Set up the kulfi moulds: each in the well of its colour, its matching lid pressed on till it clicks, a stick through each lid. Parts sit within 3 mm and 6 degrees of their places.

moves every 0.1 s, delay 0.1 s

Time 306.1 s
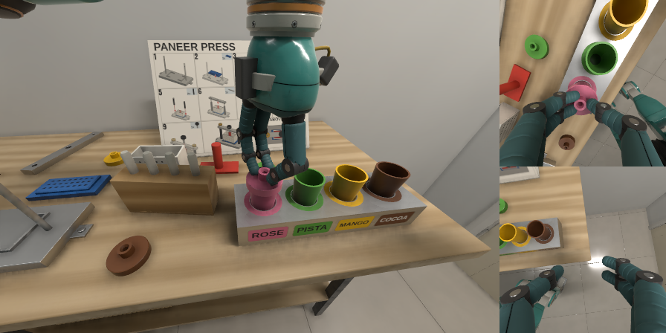C536 R584522279499594535600500505055t500463645i512536647m488536646e623488197 L503539292498600503549503413012t500514644i512487646m488484646e431486307 E521536

Lt500505501m500496500
Lt500504502i500495501m500498501
Lt500507501i500494501m500496501
L500499500t500510501i500491501m500492501
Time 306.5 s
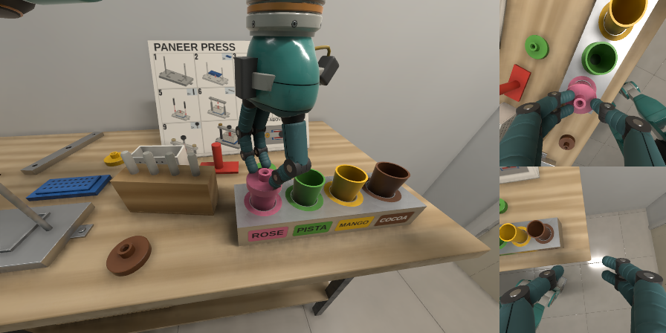C536 R584522279499594535600500505055t500463645i512536647m488536646e623489197 L503539292498600503549504413024t500520645i512480646m488479646e431486307 E521536

L499495500
L496485502t500505500
L490477505500499500500
L478479511501495498500
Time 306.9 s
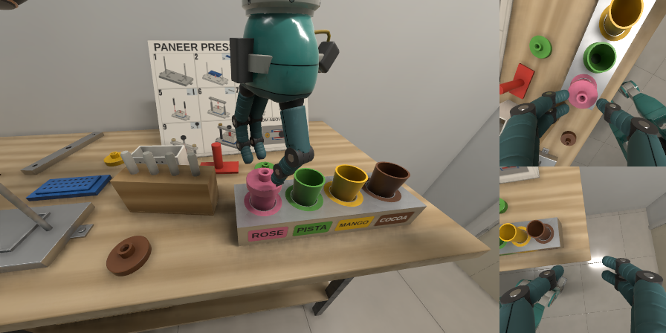C536 R584522279498594535600500505055t500463645i512536647m488536646e623489197 L502535293498600503549504413040t500529646i512472647m488472647e431484307 E521536

L466487516503490495500
L457494521504486493500
L452497524505484492500
L451498524506484493500
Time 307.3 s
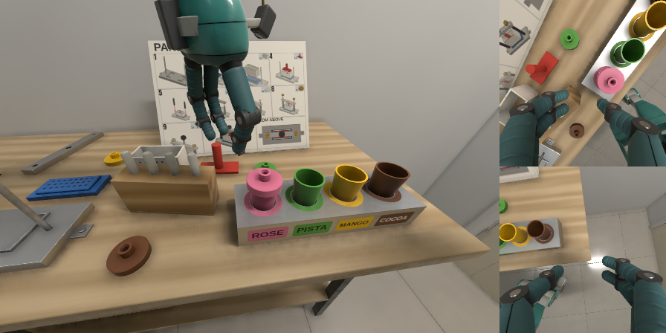C536 R584522279498594535600500505055t500463645i512536647m488536646e623489197 L486529301505600508563503422041t500529645i512472647m488472647e413479305 E521536

L451500524506485494500
L451502524505486495500
L451504524505486496500
L452506524503485498500
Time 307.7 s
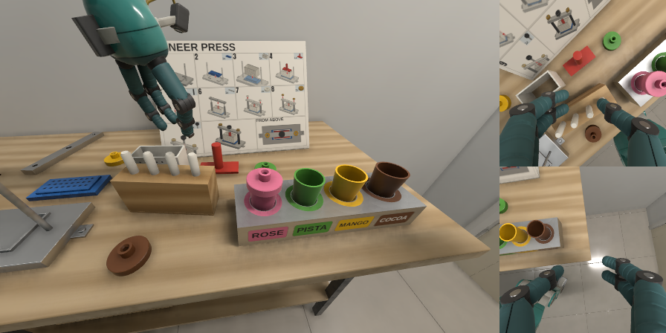C536 R584522279498594535600500505055t500463645i512536647m488536646e623489197 L465530312511598518579502439041t500529645i512472647m488472647e386474293 E521536

L452508524500485499500
L453510525498485500500
L453512525496485502500
L454514525493486503500
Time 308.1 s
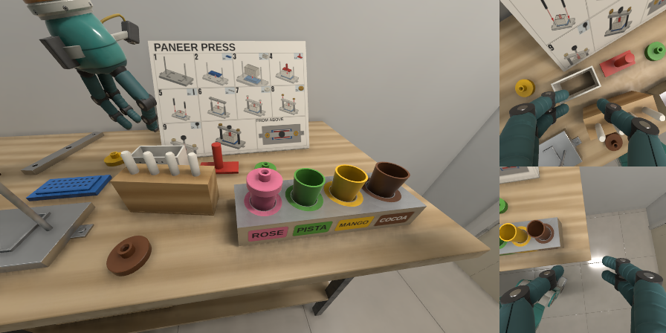C536 R584522279498594535600500505055t500463645i512536647m488536646e623489197 L443534323508598520591501459041t500529645i512472647m488472647e373467280 E521536

L454516525492486502500
L454518524491485502500
L455519524491485502500
L458521522492485501500
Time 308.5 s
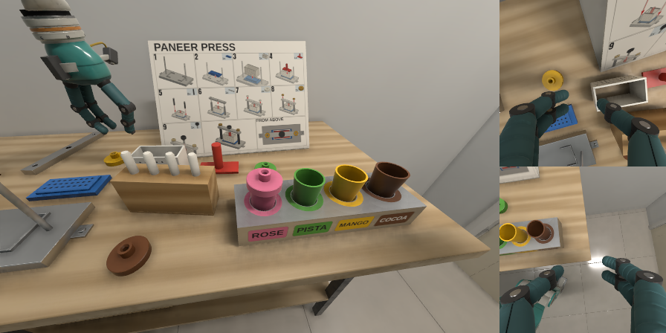C536 R584522279498594535600500505055t500463645i512536647m488536646e623489197 L423541334501600508598500480041t500529645i512472647m488472647e370466277 E521536

L462523520493486501500
L473524514496492501500
L484522508e503507504
L493513504
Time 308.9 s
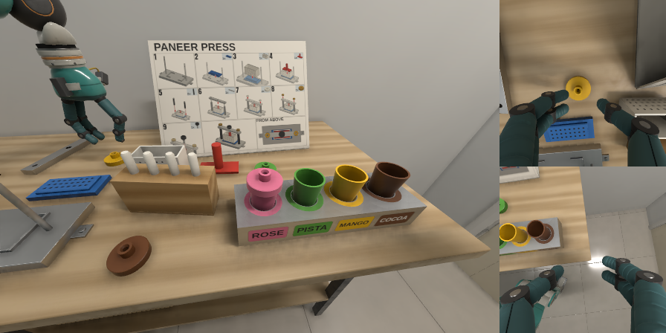C536 R584522279498594534600500505055t500463645i512536647m488536646e623489197 L409551341500600499600500496041t500529645i512472647m488472647e372472279 E521536

L499503501
hold
L500500500
L500502500t500496500i500505500m500505500
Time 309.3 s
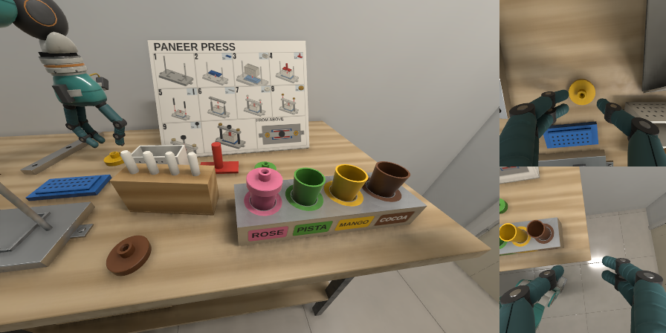C536 R584522279499594535600500505055t500463645i512536647m488536646e623488197 L407553341500600500600500496041t500529645i512472647m488472647e372472280 E521536

L500509500t500488500i500513500m500513500
L501517499t500488500
L501519499t500488500i500513500m500513500
L500516499501499500500t500498499i500503499m500503499
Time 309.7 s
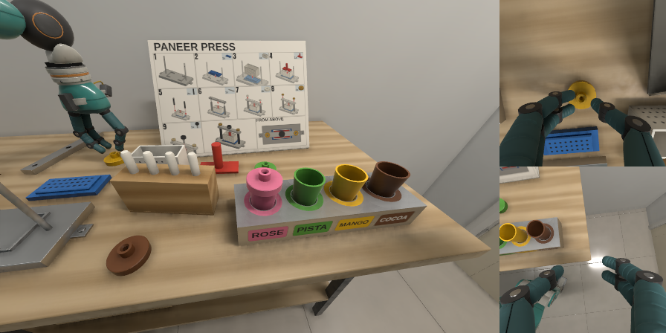C536 R584522279499594534600500505055t500463645i512536647m488536646e623488197 L408558341500600500600500496019t500519646i512482647m488483647e372474280 E521536

L500509499t500492497i500507497m500507497
Lt500499499i500502499m500502499
L500502500t500493498i500506498m500506498
L500503501t500488496i500510497m500510497
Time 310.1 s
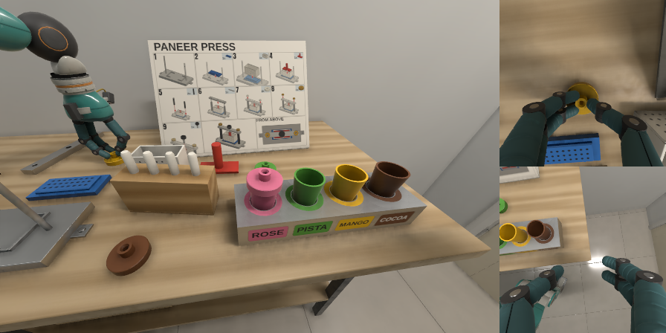C536 R584522279498594535600500505055t500463645i512536647m488536646e623488197 L408561341500600501600500497010t500515644i512487646m488487646e372476280 E521536

Lt500484493i500513495m500513495
L500502500
Lt500486494i500511496
Li500510496
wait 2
L500497499
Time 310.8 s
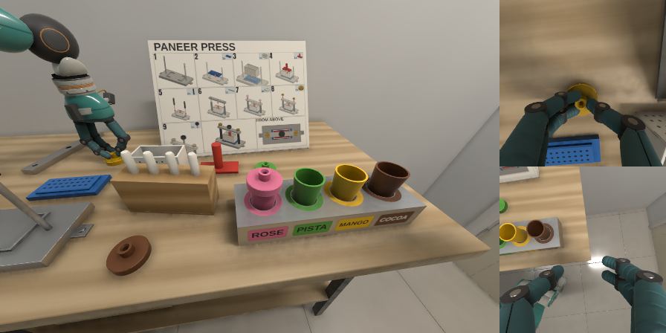C536 R584522279498594534600500505055t500463645i512536647m488536646e623489197 L408561341500600501600500497006t500513644i512490645m488489645e373477280 E521536

L500491499
L502479500
L504470498
L512464495502502500500
